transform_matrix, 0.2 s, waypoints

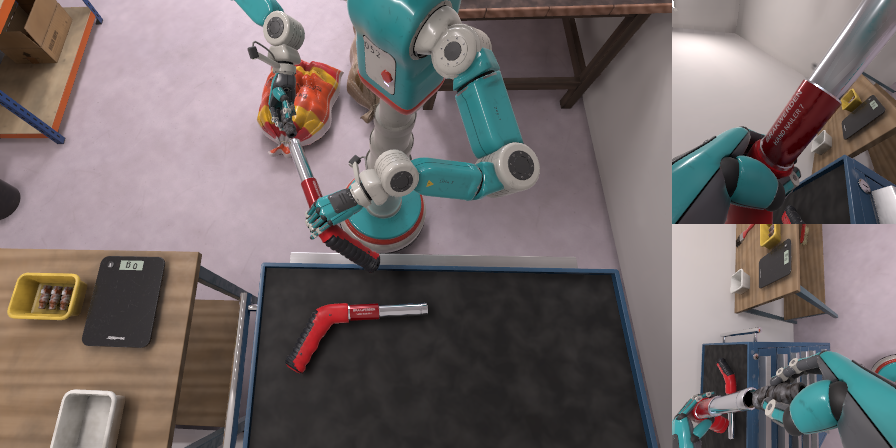R 331 -4 1099, 42 91 0, 48 -22 -85, 12, tips 9 19 81, 15 38 82, 5 44 82, -7 28 37, -14 28 34. L 422 180 1081, 57 -14 -81, -76 28 -58, 0, tips 10 -26 79, 14 -37 80, 3 -34 79, -8 -37 76, -18 -53 73. Camera 516 388 1685, -18 -28 -94, -73 68 -6
right matrix: 0.770 0.477 0.424 0.331 -0.361 -0.223 0.906 -0.004 0.527 -0.850 0.000 1.099; gripper: 0.012; thumb: 0.009 0.019 0.081; index: 0.015 0.038 0.082; middle: 0.005 0.044 0.082; ring: -0.007 0.028 0.037; little: -0.014 0.028 0.034
left matrix: -0.307 -0.764 0.567 0.422 -0.950 0.280 -0.138 0.180 -0.054 -0.581 -0.812 1.081; gripper: 0.000; thumb: 0.010 -0.026 0.079; index: 0.014 -0.037 0.080; middle: 0.003 -0.034 0.079; ring: -0.008 -0.037 0.076; little: -0.018 -0.053 0.073

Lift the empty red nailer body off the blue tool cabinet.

right matrix: 0.770 0.477 0.424 0.331 -0.361 -0.222 0.906 -0.004 0.526 -0.850 0.002 1.100; gripper: 0.000; thumb: 0.011 0.031 0.078; index: 0.015 0.035 0.081; middle: 0.004 0.036 0.079
left matrix: -0.308 -0.766 0.564 0.419 -0.950 0.284 -0.132 0.180 -0.059 -0.576 -0.815 1.081; thumb: 0.013 -0.051 0.064; index: 0.012 -0.022 0.074; ring: -0.007 -0.034 0.075
